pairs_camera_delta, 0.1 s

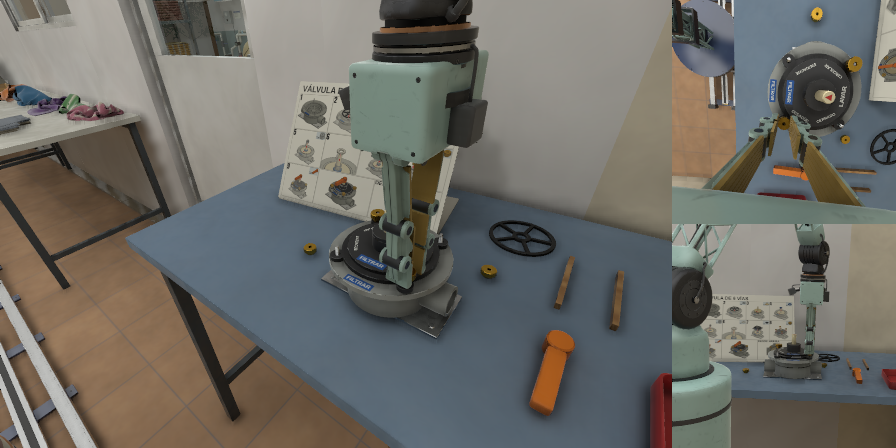R 92 49 425, 6 84 54, 66 -44 61, 22. Base. Camera 406, -6 -84 -54

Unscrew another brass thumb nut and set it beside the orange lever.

rotation rx=-1.1 ry=-16.3 rz=-10.6 grip=-10 | base forward=+0 left=+0 turn_left=+0.0
